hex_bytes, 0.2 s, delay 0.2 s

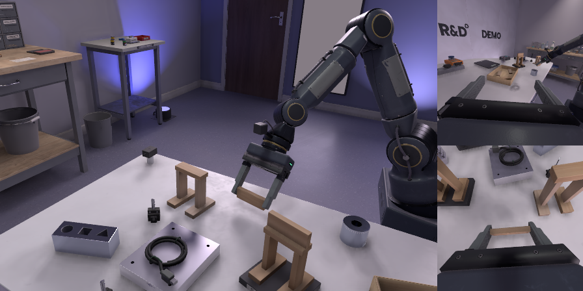R 91 452 666, -42 76 -49, -76 1 65, 79. L 777 308 391, -99 7 -9, -9 0 100, 110. Base. Camera 493, 1 43 90, 100 -3 0

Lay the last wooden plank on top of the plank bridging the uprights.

97997775980D7FA7F255D800800800800800800000800800800
